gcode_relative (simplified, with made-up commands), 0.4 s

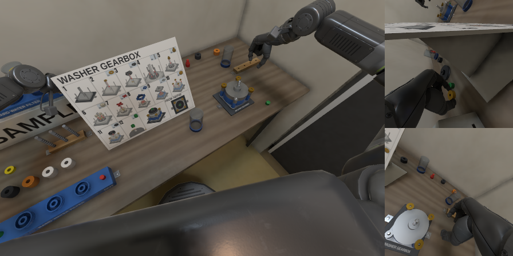R 540 -380 184, 0 0 -100, 97 26 0, 21, tips 14 22 124, 15 72 126, 6 44 74, -10 40 66, -22 39 60. L 579 305 79, 37 9 -93, -24 97 0, 11, tips 15 -29 124, 16 -65 125, 7 -44 66, -10 -42 59, -22 -40 54. Base. Head -12 59. Camera 71 -14 566, 48 -11 -87, -21 -98 1

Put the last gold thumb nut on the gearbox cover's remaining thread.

T1 G91 G1 X0.0 Y0.0 Z0.0 A0.0 B0.0 C0.0 S20.8
T2 G91 G1 X-0.2 Y0.8 Z59.7 A0.0 B0.0 C0.0 S0.0
